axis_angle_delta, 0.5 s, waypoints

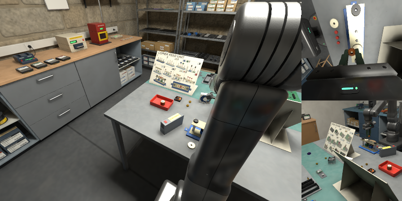R 444 -10 141, 0 -1 -100, 100 0 0, 21. Base. Camera -95 47 625, 67 42 -61, 53 -85 0

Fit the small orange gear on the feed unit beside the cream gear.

position: 2.1 2.5 -1.4; rotation: 0.72 -0.44 -0.53 0.5; gripper: 0.0
base: 0.0 0.0 0.0
